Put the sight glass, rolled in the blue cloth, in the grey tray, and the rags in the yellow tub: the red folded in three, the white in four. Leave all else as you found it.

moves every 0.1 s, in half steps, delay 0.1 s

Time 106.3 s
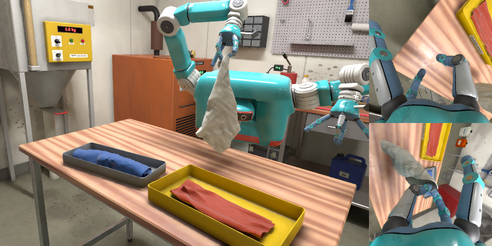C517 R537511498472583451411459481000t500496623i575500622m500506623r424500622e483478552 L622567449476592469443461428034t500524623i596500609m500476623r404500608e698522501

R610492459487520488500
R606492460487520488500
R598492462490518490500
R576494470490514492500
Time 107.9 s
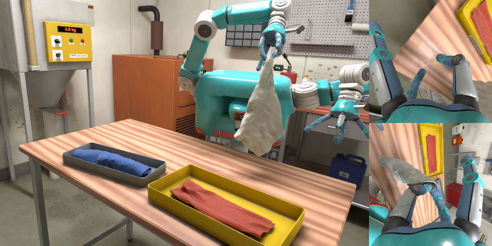C517 R570510485471580447405469506000t500496623i575500622m500505623r424500622e521481544 L622567450476592469443461428034t500524623i596500609m500476623r404500608e698522501

hold
hold
hold
hold
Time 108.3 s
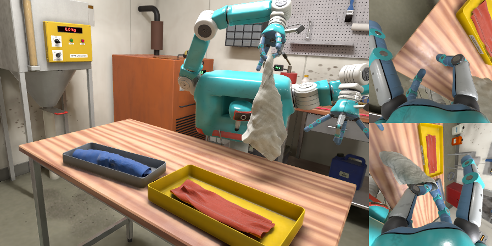C517 R570510485471580447405469506000t500496623i575500622m500505623r424500622e521481544 L622567450476592469443461428034t500524623i596500609m500476623r404500608e698522501

hold
hold
hold
R493516504e486496501
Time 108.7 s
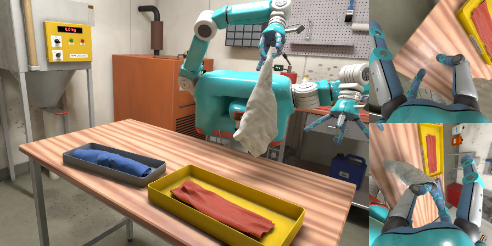C517 R570510485471580447405469506000t500496623i575500622m500505623r424500622e521481544 L622567450476592469443461428034t500524623i596500609m500476623r404500608e698522501

R483538506502500498500e471496496
R475550509505500497500
R469556510505500497500
R460556512505500497500
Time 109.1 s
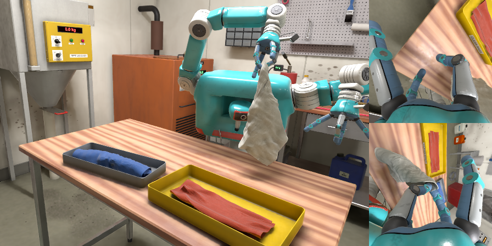C517 R566518486472581449405470505000t500496623i575500622m500505623r424500622e516481543 L622567450476592469443461428034t500524623i596500609m500476623r404500608e698522501

R448554517505500497500
R435548521505500497500
R423542524507500496500
R417538525507500496500e415504511
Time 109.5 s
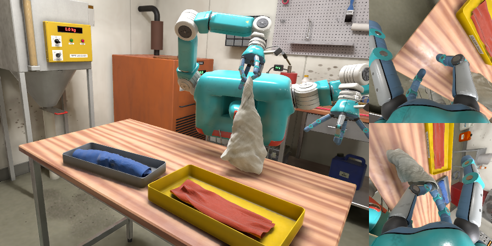C517 R554530490474584452404472503000t500496623i575500622m500505623r424500622e502482541 L622567449476592469443461428034t500524623i596500609m500476623r404500608e698522501

R418536527507502496500
R418538527507502496500
R417540525511500494500
R417542523515500493500
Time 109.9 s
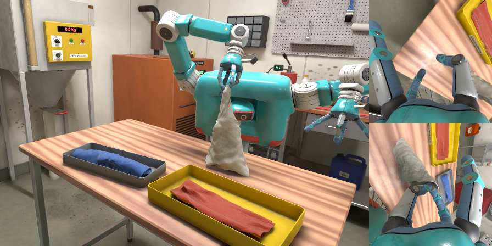C517 R538538495476587456403475503000t500496623i575500622m500505623r424500622e483484544 L622567450476592469443461428034t500524623i596500609m500476623r404500608e698522501

R419544525518500490500
R419546525522500489500
R419548525526500487500
R421552522526500487500e425546532 L496498503
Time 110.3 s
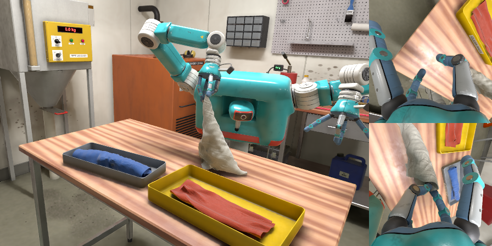C517 R518550501484594470401483499000t500496623i575500622m500506623r424500622e464492548 L622567450476592469443461428034t500524623i596500609m500476623r404500608e698522501

R423552522525500485500 L491498506500502500500
R427548521523500483500 L471498520502508498500
R435546519519500482500 L450498535503514493500
R450536514509500486500 L433498542502518491500
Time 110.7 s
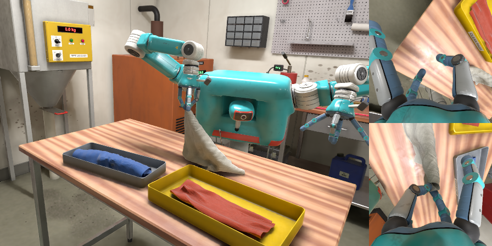C517 R502561507496599488400496497000t500496623i575500622m500506623r424500622e448503555 L618567452476593471439462430034t500524623i596500609m500476623r404500608e697522499

R467526511503500487500 L426500548502520491500e450510426
R477518509500500488500 L424500550502522491500e440506425
R477518509500498488500 L424500550502522491500
R479518506498498488500 L423500550504520491500
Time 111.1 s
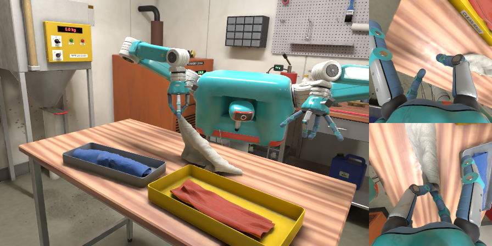C517 R495568509506599490400506497000t500496622i575500622m500506623r424500622e440510563 L602568463478595476427468440034t500524623i596500609m500476623r404500608e687525484

R479518506498500488500 L423500550504520491500
R479516508500500490500 L424500550502522491500
R479518508500500488500 L423498550502522491500
R479518508500500488500 L424498548504520491500
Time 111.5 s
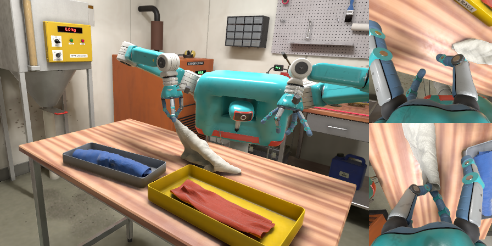C517 R491572510515598490401514496000t500496622i575500622m500506623r424500622e436514569 L586568473482596481416475452034t500524623i596500609m500476623r404500608e668526469

R477518509500500488500 L424500548504520491500e393488467
R479518506498498488500 L424500550502520491500
R479518508498498488500 L424500550502520491500
R479518508500500488500 L423502550502522491500
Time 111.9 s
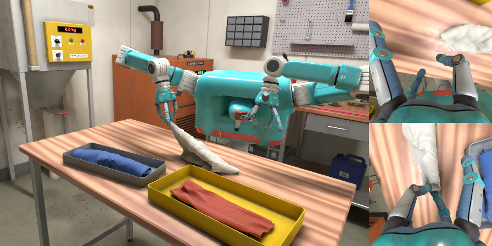C517 R486577512524596489403523495000t500496622i575500622m500506623r424500622e432518576 L569569484486598486408482464034t500524623i596500609m500476623r404500608e644524461

R479518506500500488500 L423500550503522493500
R479518506500500488500 L424500550503520493500
R479520508498500488500 L426498550502520491500
R487528507498500490500 L435498544503518493500
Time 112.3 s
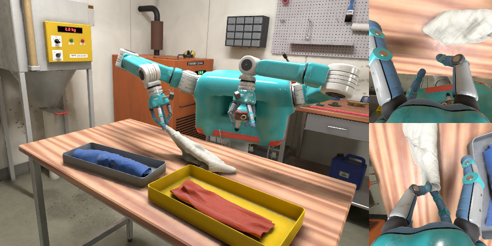C517 R482581513533594488405532495000t500496622i575500622m500506623r424500622e430522582 L552569495491599490403489479034t500524623i596500609m500476623r404500608e621523461

R496536503500500492500 L448500535503514495500
R510538498 L471500518502508498500
R515534495 L491498506
R512520498 L500496502
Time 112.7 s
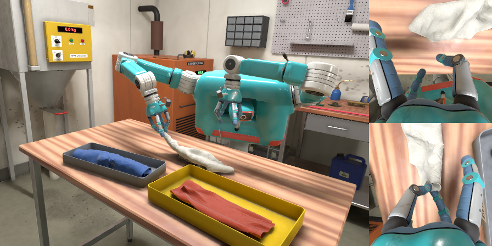C517 R481588513537592488407537495000t500496622i575500622m500506623r424500622e429525583 L543570500494599492401493487034t500524623i596500609m500476623r404500608e607522465

L502496502500500500500
hold
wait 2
L500498502
L499506494500506500500
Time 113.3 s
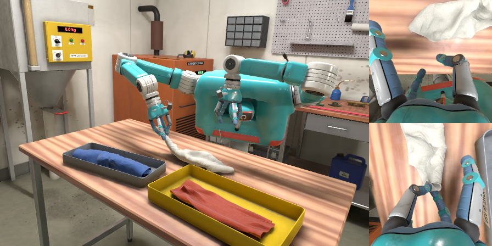C517 R483591513537592488407537495000t500496622i575500622m500506623r424500622e429527581 L543570500494599492401493487034t500524623i596500609m500476623r404500608e606522465

L498522478502514498500
L496544458503524495500t500501500m500499500
L494562440505536495500
L492572432507542494500m500498500
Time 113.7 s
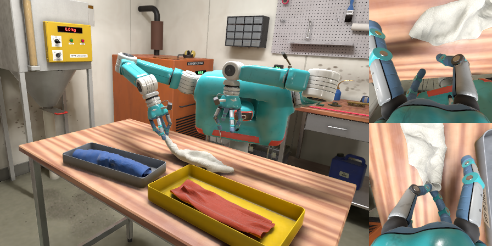C517 R483591513537592488407537495000t500496622i575500622m500506623r424500622e429526581 L542577494496600494400496501035t500524623i596500609m500476623r404500608e608527463

L492574430505544493500
L494564438503538495500t500501500
L495550454503530495500
L498530472502518498500
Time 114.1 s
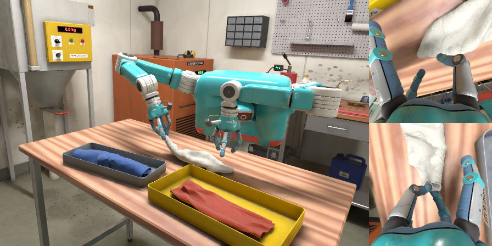C517 R483591513537592488407537495000t500496622i575500622m500506623r424500622e429527581 L541592480499600499404499529037t500525623i596500609m500474623r404500608e611539460

L500510490500508500500
hold
hold
hold
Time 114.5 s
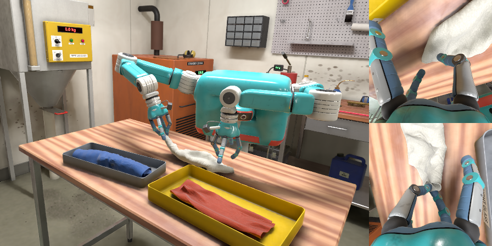C517 R483591513537592488407537495000t500496622i575500622m500506623r424500622e429526581 L540595477500600500406500535038t500526623i596500609m500474624r404500608e611542460

L500516502
L500536502
L502548502
L502548502
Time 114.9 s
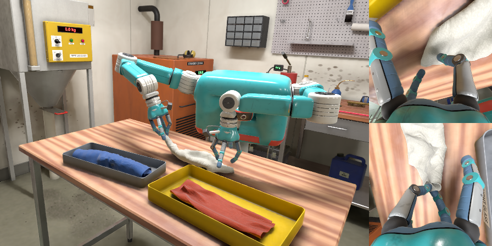C517 R483591513537592488407537495000t500496622i575500622m500506623r424500622e429527581 L540600477500600500406500535038t500526623i596500609m500474624r404500608e611544460

L500540502
L500528502
L500522502
L500518502
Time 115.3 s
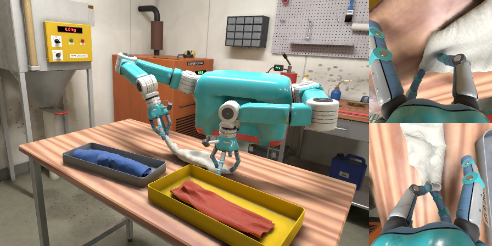C517 R483591513537592488407537495000t500496622i575500622m500506623r424500622e429527581 L541608477500600500406500535038t500526623i596500609m500474624r404500608e611549460

L500510500
hold
hold
Lt500496500m500503500
Lt500495500m500504500
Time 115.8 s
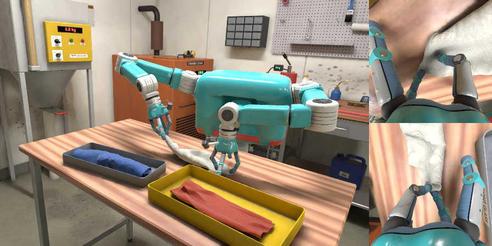C517 R483591513537592488407536495000t500496622i575500622m500506623r424500622e429526581 L540609477500600500406500535037t500525623i596500609m500475623r404500608e611550460

hold
Lt500495500m500504501
Lt500496500m500503501
Lt500496501m500503501
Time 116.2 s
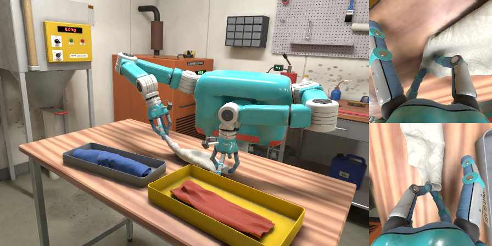C517 R483591513537592488407537495000t500496622i575500622m500506623r424500622e429527581 L540609477499600500406500535028t500520623i596500609m500478622r404500608e611550460

Lt500496501m500504501
Lt500496501
Lt500495500m500504501
Lt500495500m500504500
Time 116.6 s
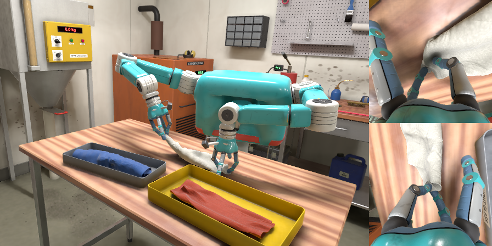C517 R483591513537592488407537495000t500496622i575500622m500506623r424500622e429527581 L540609477499600500406499535017t500514623i596500609m500483623r404500608e611550460

Lt500495500m500504500
Lt500495500m500504500
Lt500496500
Lt500501500m500504501
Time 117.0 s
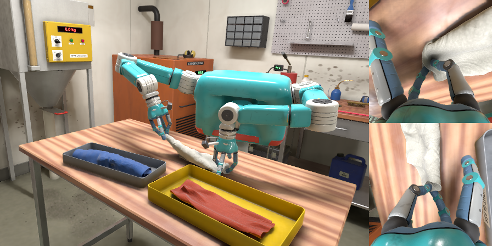C517 R483591513537592488407537495000t500496622i575500622m500506623r424500622e429527581 L540609477499600500406499535007t500508623i596500609m500488622r404500608e611550460

hold
Lm500504500
Lt500491496i498500501m500510494r502500502
Lt500482489i495500504m500521484r503500503
Lt500476483i495500504m500528475r505500504
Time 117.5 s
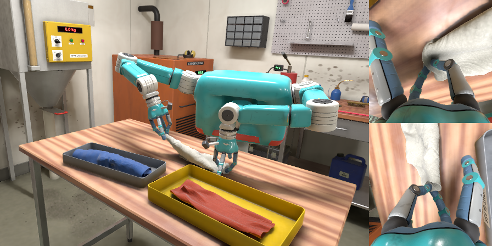C517 R483591513537592488407536495000t500496622i575500622m500506623r424500622e429527581 L540609477499600499406500535004t500509623i596500609m500492623r404500608e611550460

Lt500478484i495500504m500528477r505500504
Li495500504r505500504
Li495500504r505500504
Li494500504m500528477r506500504
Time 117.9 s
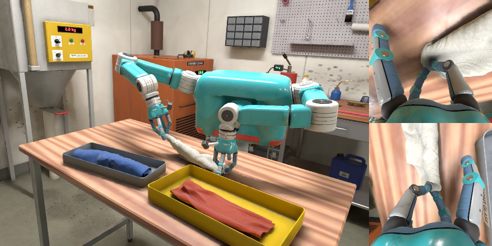C517 R483591513537592488407537495000t500496622i575500622m500506623r424500622e429527581 L540610477499600500406499535000t500506622i590500614m500492621r409500613e611550460

L504502501i494500504r506500504
L504488501i494500503r506500504
L504472501i494500503r506500503
R502496500498498500500 L502456502i494500503r506500503
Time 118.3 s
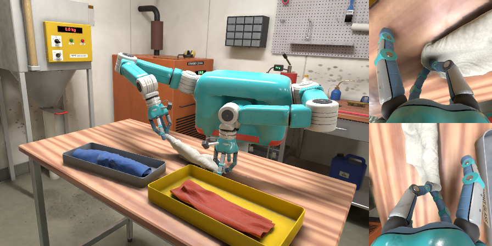C517 R483591513537592488407537495000t500496622i575500622m500506623r424500622e429527581 L541609477500600500406500535000t500506622i583500618m500492621r416500618e611550460

R502494500498494502500 L502448500i494500503
R505488495498480509500 L506446491498502500500r505500502
R508480488495466515500e509486465 L508448480498504500500
R509472482494454520500 L513450473496506501500
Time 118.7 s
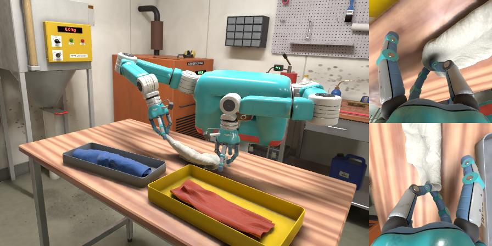C517 R483590512536593489407535491000t500496622i575500622m500506623r424500622e429526580 L541601477500600500406500535000t500506622i577500621m500492621r421500620e612544459

R511470482492448522500 L515452472496508503500
R511468482493444524500 L515452472496508503500
R511468482493444524500 L514454471496506501500
R511470482493446524500 L514454471496506503500
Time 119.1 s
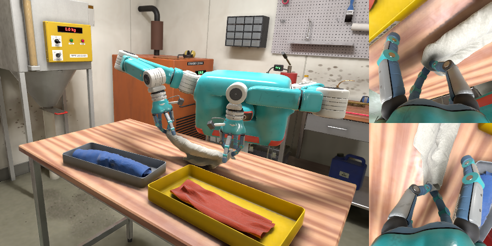C517 R485584508523597496414518452000t500496622i575500622m500506623r424500622e432523570 L544589470498600497409499540000t500506622i576500622m500492621r424500621e616539459

R511470482491446524500 L514454471495508503500
R511470482491444524500e521478465 L514454471495506503500
R511468482493444524500 L513454473496506501500
R511468482494444522500 L514454471496506501500
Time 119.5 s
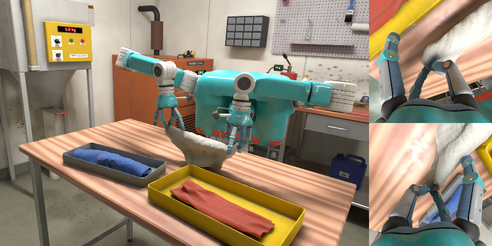C517 R486578503507600496439501421000t500496622i575500622m500506623r424500622e436519561 L547580463496600494411499545000t500506622i575500622m500493621r424500621e621534458

R511468482494444520500 L514456471495508503500
R511466482495444517500 L514456471495508503500
R511464482497444517500 L514458471495506503500
R511462482499440515500 L516460468493506504500
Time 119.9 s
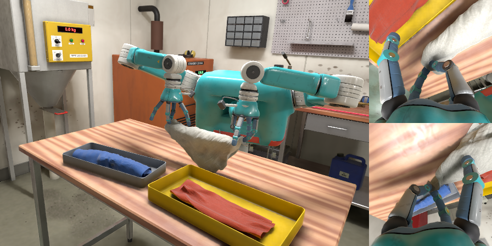C517 R488572499494600492477491403000t500496622i575500622m500506623r424500622e440516555 L550571457494599491413499550000t500506622i575500622m500493621r424500621e624530459

R511462483501440514500e517484484 L516462468493508504500
R511460482501440514500e518482486 L516460468493508504500
R511460482500442512500 L514462471493508504500
R511460482500440512500 L514462469493506504500
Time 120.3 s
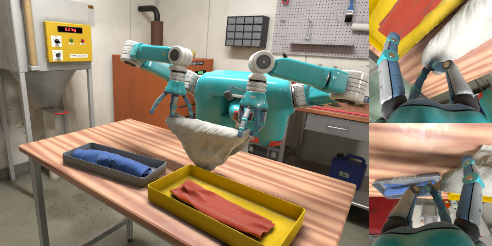C517 R490564494488599488522491403000t500496622i575500622m500506623r424500622e444513551 L553563449490599486416499554000t500506622i575500622m500493621r424500621e628526459

R509462482503440514500 L514462469495506503500
R511464482501442514500 L516462470495508503500
R509466484500446512500 L517464472493506504500
R508470488500456508500 L512470477495504503500
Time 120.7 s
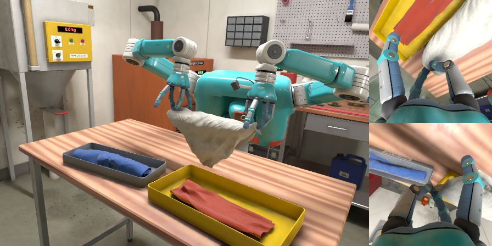C517 R492556490485597483562496422000t500497622i575500622m500506623r424500622e447511548 L556555442487598483419500559000t500506622i575500622m500493621r424500621e632524460

R505478493501470506500 L507478484496504503500
R502488498501484504500 L505488493498502500500
hold
hold
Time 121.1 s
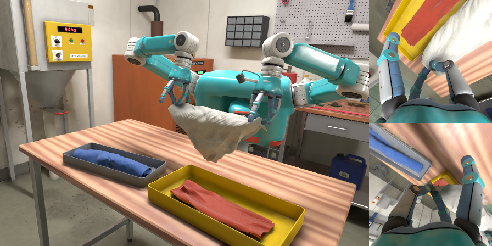C517 R493552487485597480579500439000t500497622i575500622m500506623r424500622e449510547 L557551438485597480421500561000t500506622i575500622m500493621r424500621e633522460

hold
hold
hold
hold
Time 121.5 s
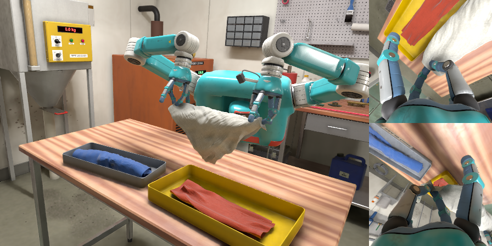C517 R493552487485597480579500439000t500497622i575500622m500506623r424500622e449510547 L557551438485597480421500561000t500506622i575500622m500493621r424500621e633522460

hold
hold
hold
hold
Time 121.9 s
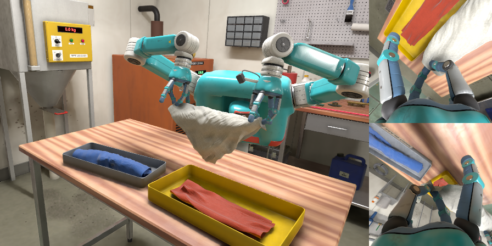C517 R493552487485597480579500439000t500497622i575500622m500506623r424500622e449510547 L557551438485597480421500561000t500506622i575500622m500493621r424500621e633522460

hold
hold
hold
hold
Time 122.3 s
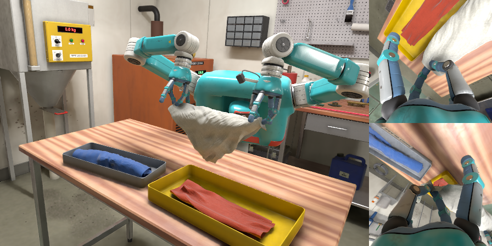C517 R493552487485597480579500439000t500497622i575500622m500506623r424500622e449510547 L557551438485597480421500561000t500506622i575500622m500493621r424500621e633522460

hold
hold
R508514511502500500500e498500500 L508516511
R514534518e496504501 L514534520502500498500
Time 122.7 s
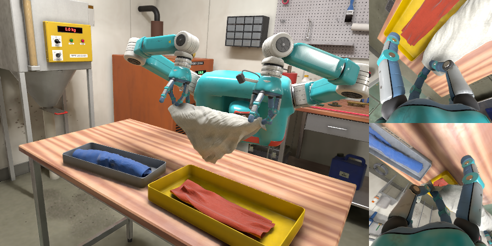C517 R493552487485597480579500439000t500497622i575500622m500506623r424500622e449510547 L557551438485597480421500561000t500506622i575500622m500493621r424500621e633522460

R519548525504500497500 L519546525504500497500
R520554529505500497500 L520552529505500497500
R523554532505500497500 L523556532505500497500
R528554535504500497500 L528556537505500495500e528518498
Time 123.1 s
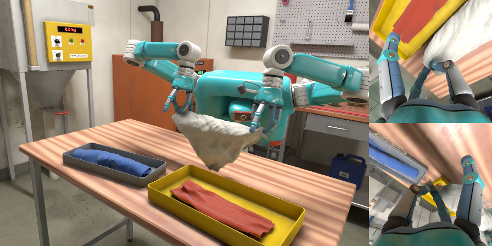C517 R496560491486597482579500439000t500497622i575500622m500506623r424500622e447513546 L560559442486597482421500561000t500506622i575500622m500493621r424500621e638526459

R533556542505500495500 L533554544505500495500
R536556548505500495500 L537552550505500497500
R537554550505500497500 L539554549505500497500
R539554551505498497500 L539554549505500495500
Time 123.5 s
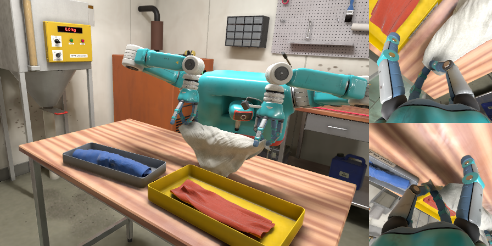C517 R503574500490598486579500439000t500497622i575500622m500506623r424500622e447517544 L567573452490598486421500561000t500506622i575500622m500493621r424500621e645531459

R539554551505498495500 L539554551505500495500
R537554550505500495500 L539552549505500497500
R534552548507500496500 L536550548507500496500
R534548546507500496500e513522475 L534548546507500494500
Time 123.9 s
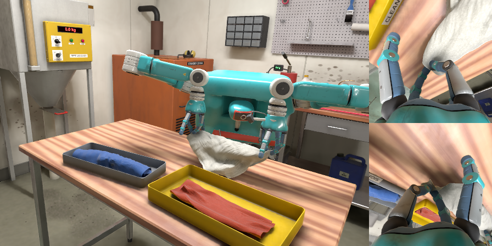C517 R511585510492599489579499439000t500497622i575500622m500506623r424500622e448523540 L574584461492599489421501561000t500506622i575500622m500493621r424500621e651536460

R531544543507500494500e514522477 L531546543507500494500
R528542539507500494500 L530542539505500495500
R528540537507500494500 L530540537507500494500
R528540537507500494500 L528538537507500494500
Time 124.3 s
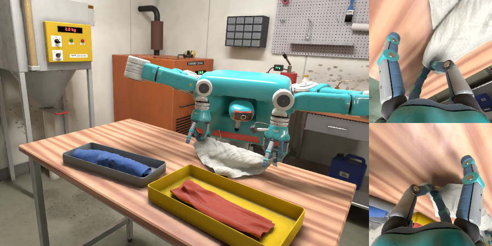C517 R519597520496600495579500439000t500497622i575500622m500506623r424500622e451528534 L582596472496600494421500561000t500506622i575500622m500493621r424500621e656541460

R525534534505500495500 L525532534507500494500
R520528529505500497500 L522528528505500497500t500479485m500527478
R511514516 L511516516t500488491i505500497m500519486r495500498
R504504507 Lt500504498i512500494m500500497r489500494
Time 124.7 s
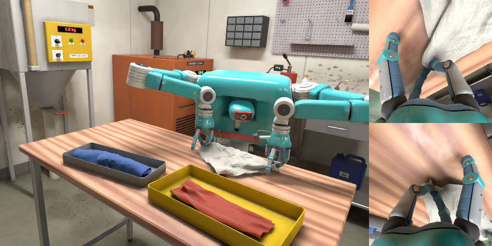C517 R524605527499600499579500438000t500497622i575500622m500506623r424500622e454534530 L588604479500600499421500561000t500506622i575500622m500493621r424500621e658545461

L500496502t500516501i516500491m500486501r485500491
Lt500518502i514500491m500482503
Lt500517502i510500492m500483504r491500493
Lt500507501i505500496m500492502r494500495
